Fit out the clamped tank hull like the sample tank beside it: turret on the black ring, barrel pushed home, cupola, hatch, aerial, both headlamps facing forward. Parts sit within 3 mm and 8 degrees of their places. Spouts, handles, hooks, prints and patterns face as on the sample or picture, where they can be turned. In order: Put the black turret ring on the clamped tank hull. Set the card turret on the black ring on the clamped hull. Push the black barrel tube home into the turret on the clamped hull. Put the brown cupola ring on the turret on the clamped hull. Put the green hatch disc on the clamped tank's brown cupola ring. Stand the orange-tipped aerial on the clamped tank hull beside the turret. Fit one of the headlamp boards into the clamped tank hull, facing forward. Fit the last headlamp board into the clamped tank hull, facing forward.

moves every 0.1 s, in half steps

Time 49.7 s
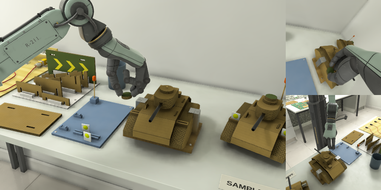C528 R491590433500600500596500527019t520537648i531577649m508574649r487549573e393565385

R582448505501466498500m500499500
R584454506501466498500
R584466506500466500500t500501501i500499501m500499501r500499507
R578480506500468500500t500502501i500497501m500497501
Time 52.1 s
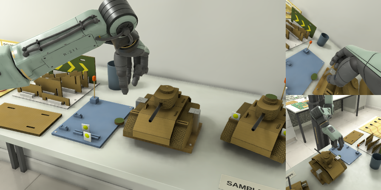C528 R489592440500600505524496597035t520529649i531583650m508584650r487548580e407559383

R472550504503468499500
R480552502503468499500
R486556503502466501500
R490554503502468501500
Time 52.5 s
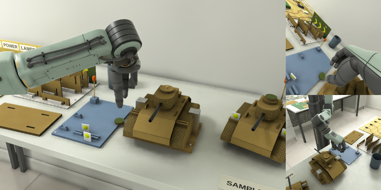C528 R484604441499600506498494600035t520529649i531583650m508584650r487548580e408559383

R494550500503472499500
R496540498501478498500
R498530499500488500500
R500516500500494500500
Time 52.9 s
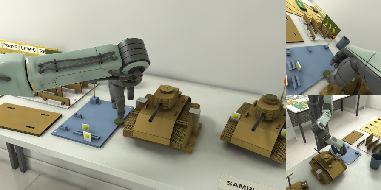C528 R483612441499600507482493598035t520529649i531583650m508584650r487548580e412556384

R500504500
hold
hold
R502512501500502500500
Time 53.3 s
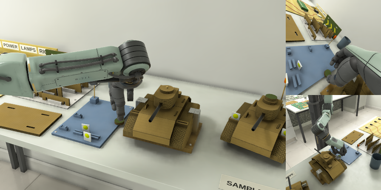C528 R483614441499600507480493598035t520529649i531583650m508584650r487548580e412556384

R501526503
R499528502
R500524500
R500518500
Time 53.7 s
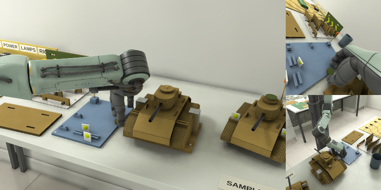C528 R483620442498600507481493598035t520529649i531583650m508584650r487548580e413556384

R500512500
hold
hold
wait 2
Rt500505500i500496500m500496500
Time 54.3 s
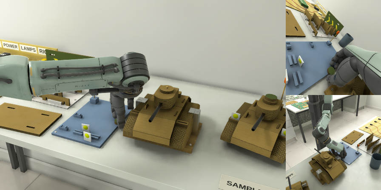C528 R483621442499600507481493598035t520529649i531583650m508584650r487548580e413556384

R498502499t500506500i500494500m500495500
Rt500506500m500495500
Rt500505500i500494500m500495500
Rt500501500i500494500m500495500
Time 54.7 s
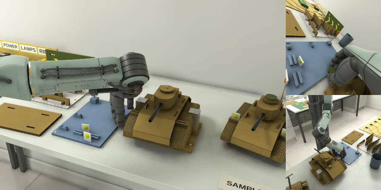C528 R483621442499600507481493598024t520534649i531578651m508578650r487548580e413556384

Rt500501499i499498499m500499499
Rt500505499i499497499m500499499r500500498
Rr500500496
R500498500t500506499
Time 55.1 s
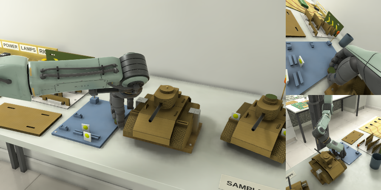C528 R483621441499600507481493598024t519534649i531577650m508577650r487549577e413556384

R500492500r500500496
R500484500
R500474500
R500476500
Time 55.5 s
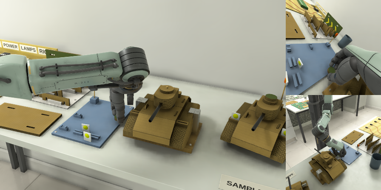C528 R483618441499600507481493598023t519535649i531577650m508578650r487549574e412556384

Rm500498499r500501499
R500498500
hold
hold
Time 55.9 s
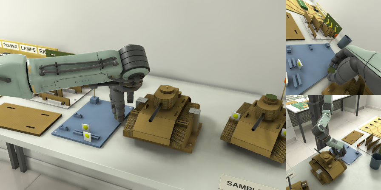C528 R483616441499600507481493598023t519535649i531577650m508577650r487550573e412556384

R500484500500504500500
R504466500500508500500
R514448497500514500500
R524432495502520501500
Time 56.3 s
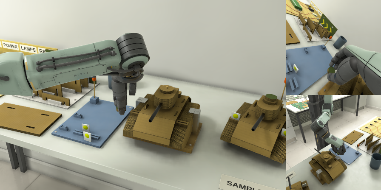C528 R485607441499600507489493599023t519535649i531577650m508577650r487550573e411557384

R538424492502522501500
R550424488499524502500
R559428487499526502500
R565432488502526501500
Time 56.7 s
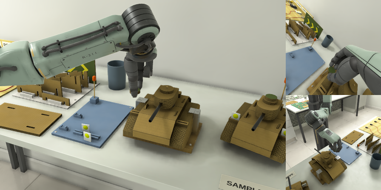C528 R497591439500600508509492599023t519535649i531577650m508577650r487550573e417554383

R570438487503524499500
R573444485500524500500
R573460485500524500500
R571476486503522499500
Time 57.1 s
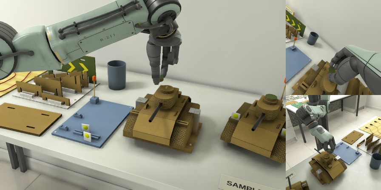C528 R513580435501600509527491596023t519535649i531577650m508577650r487550573e427546383

R547500491501516498500
R521518496501508498500
R504518500501504498500
hold
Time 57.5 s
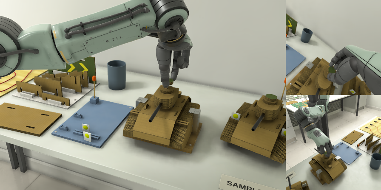C528 R518582434501600509533491594023t519535649i531577650m508577650r487550573e429544383

hold
hold
R498508499499500502500
R498516499
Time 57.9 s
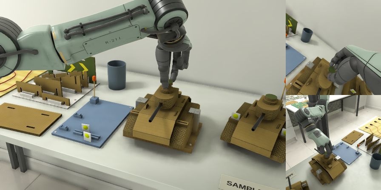C528 R518583434501600509533491594023t519535649i531577650m508577650r487550573e429544383

R498516499
R498514499
R500510500
R501508498
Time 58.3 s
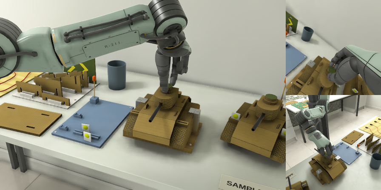C528 R518586434501600509533491594023t519535649i531577650m508577650r487550573e429545382

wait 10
Rt501504499i500496499m500498500
hold
hold
Ri499497499
Rt500502500i499499500m500499500
Rt499500500i500501500m500501500
Rt500499500
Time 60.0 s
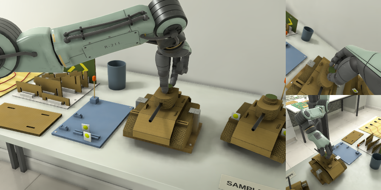C528 R518586434501600509533491594025t520535649i531578651m508578650r487550573e429545382

Rt500499500i500501500m500501500
Rt500498500i500501500m500501500
Rt500497500i500502500m500503500
Rt500493500i500506500m500507500r500500501
Rt500491500i500507500m500510500r500499503
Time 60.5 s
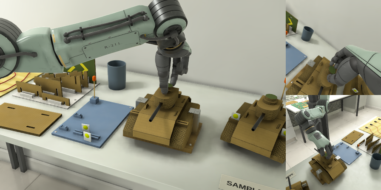C528 R518587434501600509533491594034t519530649i531583651m508583650r487549574e429545382

Rt500495500m500509500r500499505
Ri499502499m500502500
Rt500501500m500498500r500500503
hold
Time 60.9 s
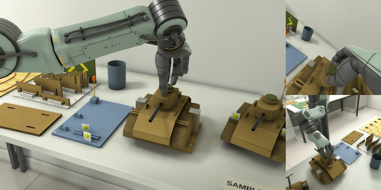C528 R518587434501600509533491594041t519526649i531586650m508587650r487549579e429545382

R500492500m500498500r500500501
R500484500
R500480500
R498478499
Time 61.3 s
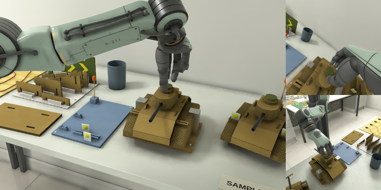C528 R518583434501600509533491594040t519527649i530586650m508586650r487549579e429544382

R498484499
hold
hold
R488494508t500501500
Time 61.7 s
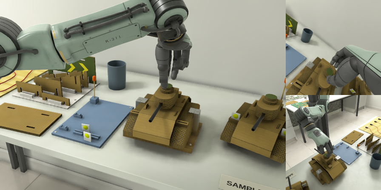C528 R518582434501600509533491594040t519527649i530586650m508586650r487549579e429544382

R473488519500504500500t500505500i500497500m500496500
R450492533500508500500i500496500m500495500
R432498546499510502500t500505500m500495500
R420502554497510501500t500504500i500496500m500495500
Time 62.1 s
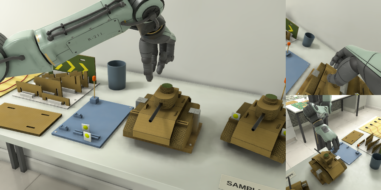C528 R506580442501600508539492592030t520532649i530582650m508581650r487549579e421551385

R417506555498512499500i500496500
R417510555500512500500i500496500
R417510555500512500500t500503499i501500500
R416512557500512500500t500504499i500500499m500498499r500500497
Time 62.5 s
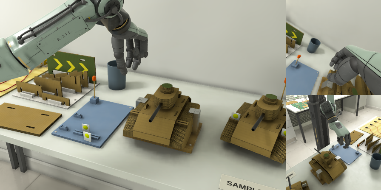C528 R489582453503600507547492588024t520534649i531579650m508578650r487549579e405559388

R416514557499512502500t499500500i500501500m500499500r500500501
R416516557497512501500t500502500i500498500m500499500r500500499
R419516556498510499500r500500498
R422518553500510500500t500499500m500501500r500500501
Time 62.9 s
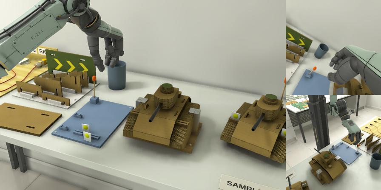C528 R470585466504600506555493583021t520537648i531578649m508577650r487549578e391564390

R430522545500510500500
R450526532500508500500
R474524517
R491516507
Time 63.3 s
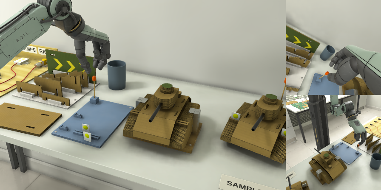C528 R459590473504600505560493580023t519535648i531577649m508578650r487548580e383567389

R499504502
hold
hold
R500510500
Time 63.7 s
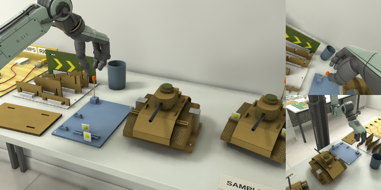C528 R459591473504600506559493580023t519535648i531577649m508578650r487548580e383567389

R500520500
R500530500
R500536500
R498530499
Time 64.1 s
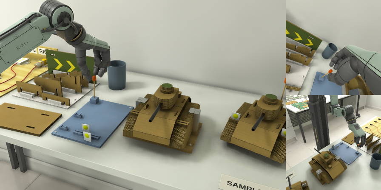C528 R459598473504600505559493580023t519535648i531577649m508578650r487548580e382567388

R498520499
R500510500
R500502500500502500500
hold
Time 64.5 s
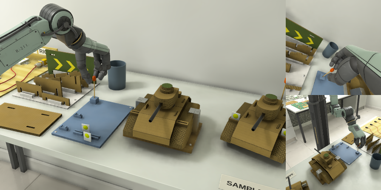C528 R459600473504600505560493580023t519535648i531577649m508578650r487548580e381568387

hold
R500500500t500501500m500499500
Rt500504500i500497500m500495500
hold
Rt500504500i500497500m500495500
Rt500504500i500497500m500495500
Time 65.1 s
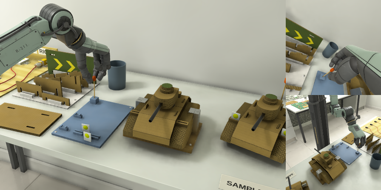C528 R459600473504600505560493580016t519539648i531575649m508573650r487548580e381568387

Ri500497500m500495500
Rt500504500i500497500m500495500
Rt500504500i500496500m500495500
Rt500504500m500495500
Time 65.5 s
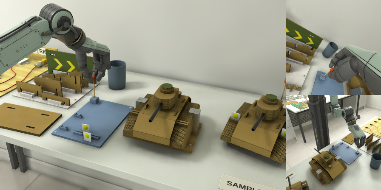C528 R459600473504600505560493580006t520543648i531571650m508567650r487548580e381568387

Rt500504500i500496500m500495500
Rt500499500i500501500m500499500
Rt500503499i499499500m500499499r500500499
Rt500505498i499498499r500500496
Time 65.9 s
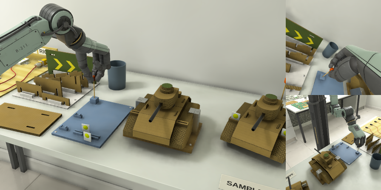C528 R459600473504600505560493580003t520544649i531570650m508564650r487548580e381568387

R500494500t500506498i499497499m500498499
R500488500r500500496
R500490500r500500497
Ri500497499r500500497
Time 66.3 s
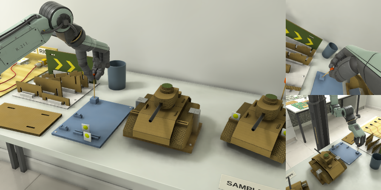C528 R459598473504600505560493580001t519546648i531570650m508563649r487549575e381567388

Rr500500497
hold
R500496500r500501498
R500480500
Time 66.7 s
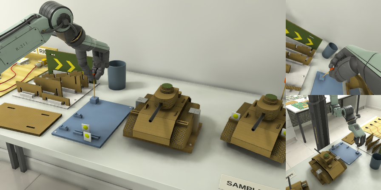C528 R459598473504600505560493580001t519546648i531569650m508563649r487549572e381567388

R503460499
R516450493500498500500t501504499r500501499
R531448487500496500500
R557452476500494500500
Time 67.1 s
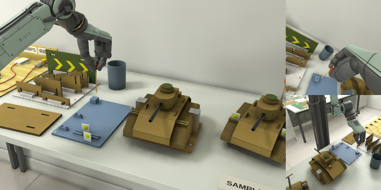C528 R462588472504600506559493581001t519546648i531569650m508562649r487550570e386566390

R578458467501494498500
R589464463501494498500t501503499i499497499m499500500
R591466462501494498500t501504499
R591468462501494498500
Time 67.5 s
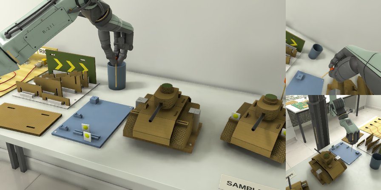C528 R481579464505600507555492583001t520546648i531569650m507563649r487550570e399561392

R591470462501494498500m501500500
R592472460501494498500m501499499
R594474461501494498500
R594476461501494498500
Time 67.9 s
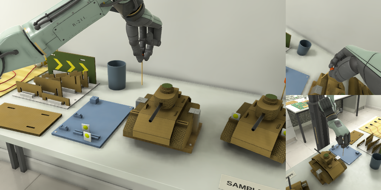C528 R502573455505600507550491586001t520546648i531570650m508562649r487550570e416552392

R594478461501494498500
R591482462502494496500
R583488465502494496500
R560500475
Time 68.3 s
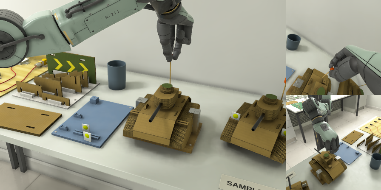C528 R523569447506599509545490589001t520546648i531570650m508562649r487550570e431541390

R534510486501498498500
R514510493
hold
hold
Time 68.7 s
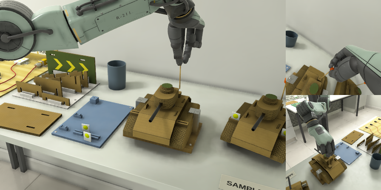C528 R528571445506599509544489589001t520546648i531570650m508562649r487550570e434538389

hold
R500504500503500503500
R503508499504500506500
R503510497504500506500t501503499
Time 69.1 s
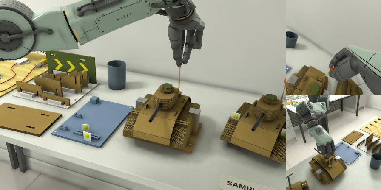C528 R528572445504599511545489589001t520546648i531570650m508562649r487550570e435537388

R503510499505500504500t501502499r500500501
R501508498503500503500
R498506499t501502500m500500501r500500502
R498508499
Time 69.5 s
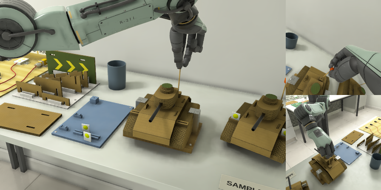C528 R528574445502599513545488589001t520545648i531569650m508562649r487550571e436536388

R500510500
R500506500
hold
hold
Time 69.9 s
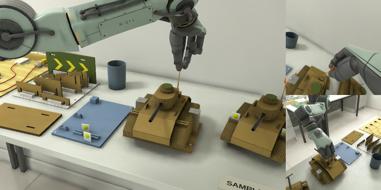C528 R528575445502599513545488589001t520545649i531569650m508562650r487550572e436536388

hold
R500496500
R501496498t501504499m500499499r500499500
R502498496
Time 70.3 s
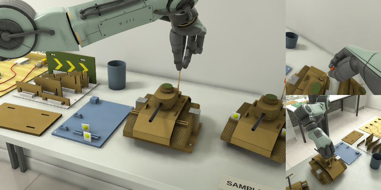C528 R528574444502599513545488589001t520545649i531569650m508562649r487550572e436536388

R502500494
R503500497
hold
R500500500
hold
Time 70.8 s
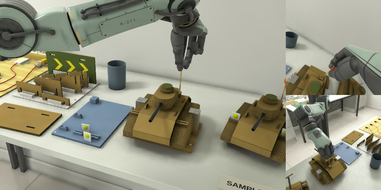C528 R529575444502599513545488589001t520546649i531569650m508561649r487549572e436536387

hold
R494500498
R489500495
hold
hold
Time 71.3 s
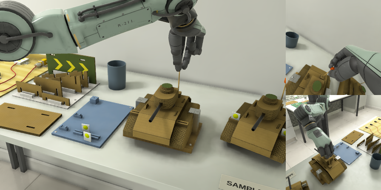C528 R527575443502599513545488588001t520546649i531569650m508561649r487549572e435537387

R500500500
R500502500
hold
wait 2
R499502502
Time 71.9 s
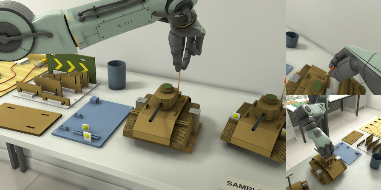C528 R527575443502599513545488589001t520546649i531569650m508561649r487549572e435537387

R501504503
R502504505
R503504508
R502508505
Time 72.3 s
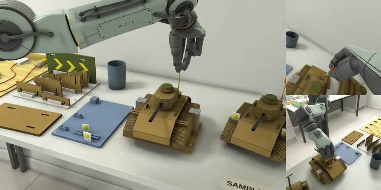C528 R528576444501599513545488589001t520546649i531569650m508561649r487549572e435537387

R502512501
R500512500
R498510499
R500506500
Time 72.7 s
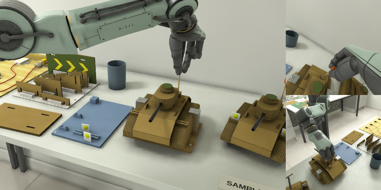C528 R528578444501599513545488589000t520546649i531569650m508561649r487549572e435537388

hold
Rt499502499i500499500
hold
hold
